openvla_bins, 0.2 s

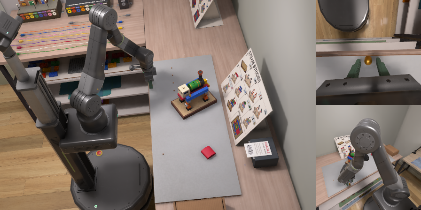R -43 -127 2067, 12 63 77, -12 -76 64, 43. Base. Camera 1548, -12 -62 -77

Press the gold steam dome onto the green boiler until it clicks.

128 130 131 128 128 128 7 128 128 128
